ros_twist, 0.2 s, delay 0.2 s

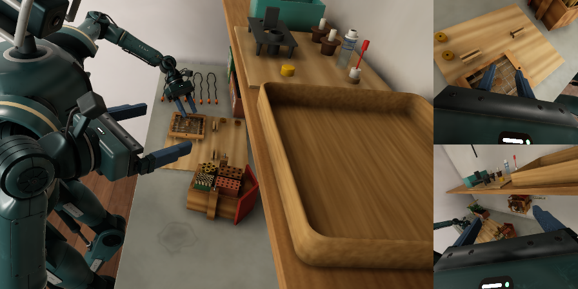R 341 -332 505, 78 62 -13, 61 -79 -7, 110. L 437 384 96, 44 -56 -70, -79 -61 -1, 42. Base. Camera 352 -792 822, 14 79 -60, 99 -10 11

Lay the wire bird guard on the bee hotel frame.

right_twist: {linear: {x: 0.000, y: 0.000, z: 0.000}, angular: {x: 0.00, y: 0.00, z: 0.00}}
right_gripper: {position: 0.110}
left_twist: {linear: {x: 0.000, y: 0.016, z: -0.003}, angular: {x: 0.00, y: 0.00, z: 0.00}}
left_gripper: {position: 0.042}
cmd_vel: {linear: {x: 0.000, y: 0.000}, angular: {z: 0.00}}
